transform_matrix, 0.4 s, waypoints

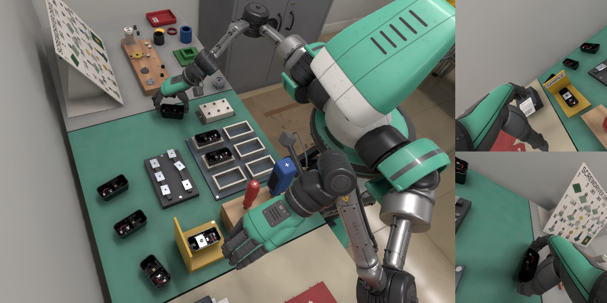R 537 -361 818, 0 -1 -100, 89 -46 1, 75, tips 15 2 125, 24 93 126, 6 93 126, -10 40 64, -21 40 58. L 570 189 1003, 0 1 -100, -100 -1 0, 96, tips 15 12 123, 21 -106 124, 4 -106 125, -13 -107 122, -28 -104 102. Base. Camera 775 337 1584, -35 -49 -80, -89 45 11
right matrix: 0.461 0.887 0.005 0.537 0.887 -0.461 -0.007 -0.361 -0.004 0.007 -1.000 0.818; gripper: 0.075; thumb: 0.015 0.002 0.125; index: 0.024 0.093 0.126; middle: 0.006 0.093 0.126; ring: -0.010 0.040 0.064; little: -0.021 0.040 0.058
left matrix: 0.006 -1.000 0.001 0.570 -1.000 -0.006 0.009 0.189 -0.009 -0.001 -1.000 1.003; gripper: 0.096; thumb: 0.015 0.012 0.123; index: 0.021 -0.106 0.124; middle: 0.004 -0.106 0.125; ring: -0.013 -0.107 0.122; little: -0.028 -0.104 0.102
base: 0.000 0.000 0.000

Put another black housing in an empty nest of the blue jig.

right matrix: 0.385 0.923 0.012 0.533 0.923 -0.385 -0.006 -0.358 -0.001 0.013 -1.000 0.861; gripper: 0.060; thumb: 0.015 0.019 0.125; index: 0.023 0.084 0.126; middle: 0.006 0.084 0.125; ring: -0.010 0.040 0.060; little: -0.021 0.040 0.055
